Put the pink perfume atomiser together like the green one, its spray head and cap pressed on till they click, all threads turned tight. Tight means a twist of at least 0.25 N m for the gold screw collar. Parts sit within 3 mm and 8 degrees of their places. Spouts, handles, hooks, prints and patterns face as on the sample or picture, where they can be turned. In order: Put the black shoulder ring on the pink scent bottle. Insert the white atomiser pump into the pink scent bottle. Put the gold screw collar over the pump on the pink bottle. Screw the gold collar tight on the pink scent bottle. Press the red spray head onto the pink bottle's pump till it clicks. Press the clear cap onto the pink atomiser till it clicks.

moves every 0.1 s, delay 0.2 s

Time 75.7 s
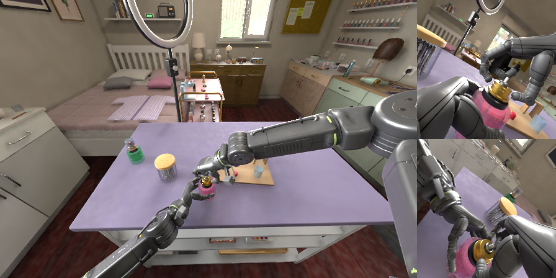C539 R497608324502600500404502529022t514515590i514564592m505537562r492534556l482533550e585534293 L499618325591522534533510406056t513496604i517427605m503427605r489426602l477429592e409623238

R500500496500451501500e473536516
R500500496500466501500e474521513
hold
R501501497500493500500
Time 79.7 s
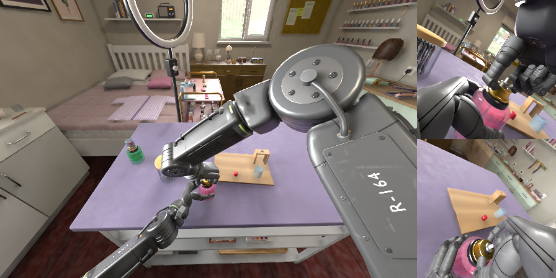C539 R498608324500600501587500549015t514520591i514557591m505538553r491536547l482535543e535519292 L499618325591523534533510406056t512496604i517427605m503427605r489426602l477429592e409623238

R500501497500504500500t500501500i500499500e494508503
Rt500499500i500501500e494508503
R500501497499500500500t500498500i500502500
R501501497499492500500t500497500i500502500e504509506
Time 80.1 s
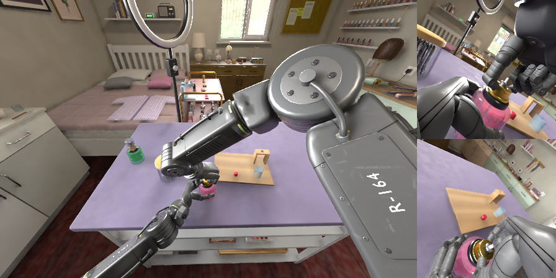C539 R498608324500600501589499546015t514519591i514557591m505538553r491536547l482535543e535518291 L499618325591523534533510406056t512496604i517427605m503427605r489426602l477429592e409623238

R501500498499482500500t500497500i500502500e514510509
R502500498500466500500t499496500i499503500e529514514
R501500499500452500500t500498500i499504500m500499503r500499502l500499501e534506510
R501501499500442500500m500499506r500498505l500498504
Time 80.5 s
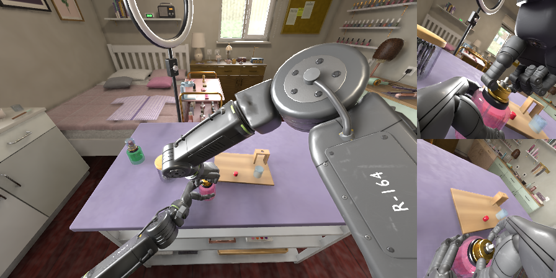C539 R498608324500600500583500556020t514516591i514560591m505538553r491536547l482535543e536518291 L499618325591522534533510406056t513496604i517427605m503427605r489426602l477429592e410623238

R500501498500437500500t500501499m500499506r500500504l500499503e549506506
R500500497500436500500m500500505r500500503l501498503e564522511
R500500498500436501500m500500504r500500502l501499504
R502500499501437501500
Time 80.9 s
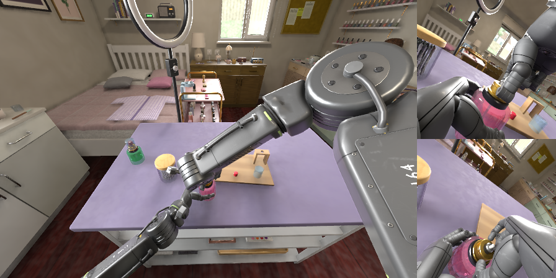C539 R498608324501600500531500595022t513515591i513563591m505537559r491534551l481534546e549518293 L499618325591522534533510406056t513496604i517427605m503427605r489426602l477429592e410623238

R501501499501437501500r500500502
R501501497501438500500
R501501497500440500500r500500502l500500501e532512495
R501501496499445500500e525519499
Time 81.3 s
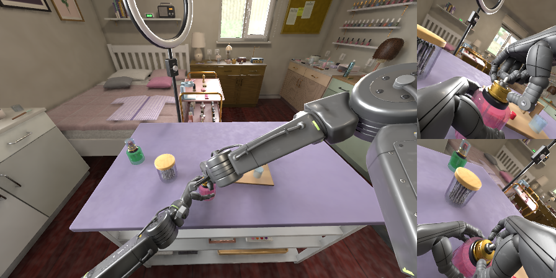C539 R497608324501600500458500591022t513515590i513563591m505537562r491534553l482533549e570524294 L499618324591522534533510406056t513496604i517427605m503427605r489426602l477429592e409623238

R500501498499449501500e521529504
R499500500500452502500e518543508
R499500500501451502500
R500500499501447502500
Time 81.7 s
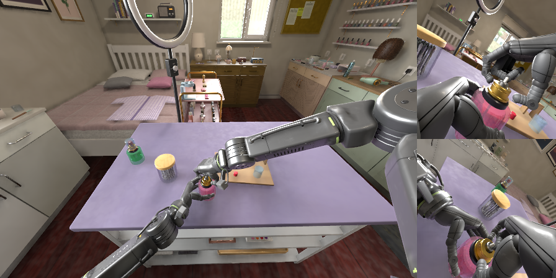C539 R497608324502600499412502548022t513515590i513563591m505537562r491534555l482533550e581528292 L499618324591522534533510406056t513496604i517427605m503427605r489426602l477429592e409623238

R501501497500442501500
R501501496499444501500e481551517
R500500496499452501500e472533516
R500500496500467501500
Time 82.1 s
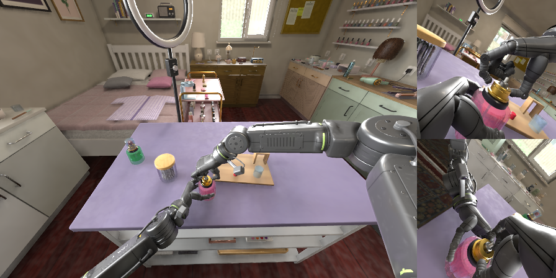C539 R497608324502600501401502488022t513515590i513563591m505537562r491534555l482533550e586544295 L499618324591523534533510406056t513496604i517427605m503427605r489426602l477429592e409623238

hold
hold
hold
hold
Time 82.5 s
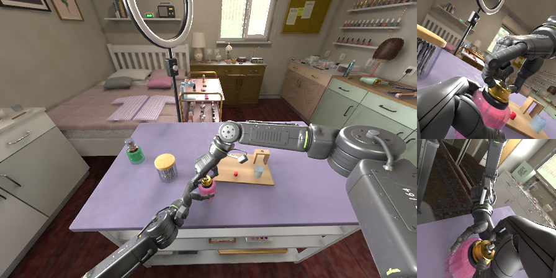C539 R497608324500600500412500453022t513515590i513563591m505537562r491534555l482533550e581552298 L499618324591522534533510406056t513496604i517427605m503427605r489426602l477429592e409623238

R500500498500496500500t500502500i500499500
R500500498500492500500t501505500i501495500
R500500498500491500500
Ri501495500
R501502498501500500500t500498500i500495500
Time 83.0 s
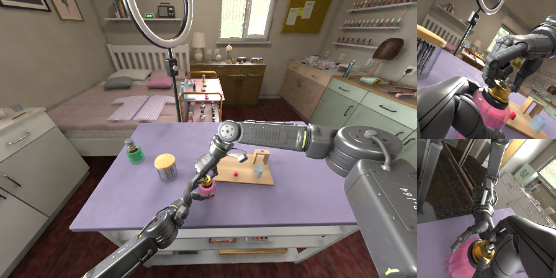C539 R496608324500600500413500450020t513517590i514562591m505537562r491534555l482533550e580553298 L499618324591522534533510406056t513496604i517427605m503427605r489426602l477429592e409623238

R501502498501506500500
R501502498500518500500t500501499i500499499
R502502499500530500500t500508498i500496498m500500498r500500498l501501498e509493496 Lt502465493i499518499m501509499r500506501l501501500
R502501499500542500500t501513497i502492497m500500497l501500498
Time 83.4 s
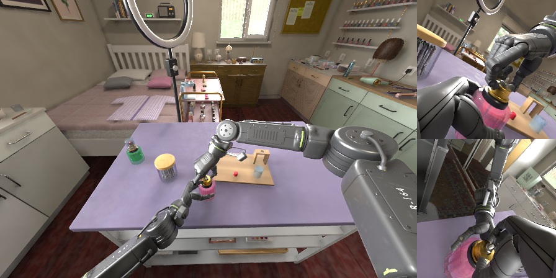C539 R496608324500600500415500447017t514517591i514556591m505537562r491534555l482533550e579553299 L499618324591522534533510406056t513496604i517427605m503427605r489426602l477429592e409623238

R502501499501549500500i501491497r500500498l501500498
R501501498500551500500t502513496i502489496m500500497r500500498l500500498e504463492
R501502496500550501500r500500498 Li500518498r501504500
R501502495499548501500m500500497r500500498l500500498e485460496
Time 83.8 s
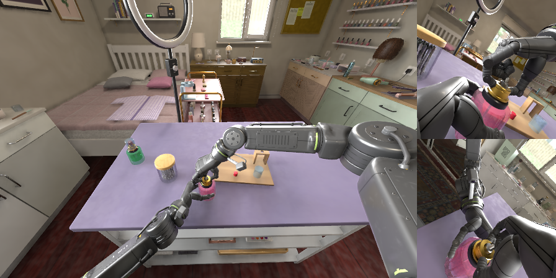C539 R497608324501600500401501487015t513519591i515557591m505537560r491534553l482533548e585547295 L499618324591522534533510406056t513495604i517427605m503427605r489427603l477429592e409623238

R501503495500547500500i502488495r500500498e485477500
R501503497500551500500m500500497r500500498l501501498e488497505
R501502498501556500500
R501502499501560501500m500500498r500501498l500501498
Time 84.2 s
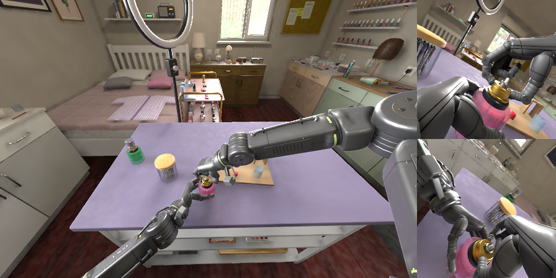C539 R497608324501600500409501542015t513520591i515557591m506537556r492534551l482533546e584532292 L499618324591522534532511406056t513496604i517427605m503427605r489426603l477429592e409623238

R500502498501562501500e464509517
R501502498501563500500e452499516
R501502497500563500500m500501499r500501499l500501499e439484511
R501502497500562499500e428473503
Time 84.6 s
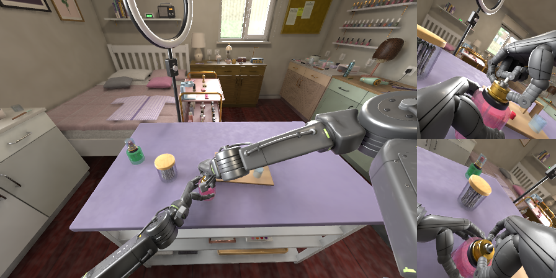C539 R497608324500600500454500589015t513520591i515557591m506537554r492535548l482534544e578534295 L499618324591522534533511406056t513496604i517427605m503427605r489426603l477429592e409623238

R500502496500562499500e420465494
R500502497500562499500e424474491
R500502497500562499500e437492494
R501502496500557499500e449502495
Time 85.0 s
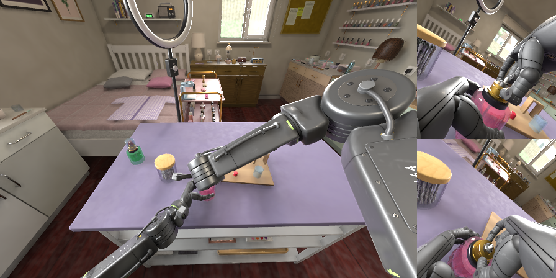C539 R497608324499600500524500597015t513520591i515557591m505538553r492536548l482535543e557524296 L499618324591523534533510406056t513496604i517427605m503427605r489426603l477429592e409623238

R501502496499548500500t506512495i501488496r500501499e457504495
R500501496499533500500e469504496
R499501496499518500500
hold
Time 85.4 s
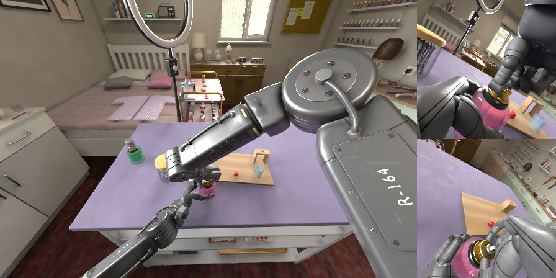C539 R498608324500600501578499562015t509520591i516557591m505538553r492536547l482535543e539519293 L499618325591523534532510406056t512496604i517427605m503427605r489426603l477429592e409623239

Rt510512494i500488495
hold
hold
R501502496499497500500t503508497i500492497
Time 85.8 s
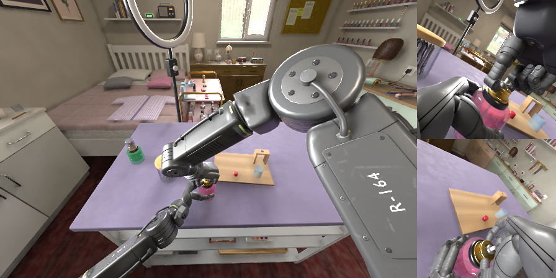C539 R498608324500600501587499550015t509520591i516558592m505538553r492536547l482535543e535519291 L499618324592523533532510406056t512496604i517427605m503427605r489426603l477429592e409623239

R501501496499492500500t497501500i500499500e507511508 Lt504465493r500504500l499502501
R501501496499487500500t496499500i501501500e511512509
R501501496499486500500t496498500i501502500e513513510
R501501496t497497500i500503500e508511508
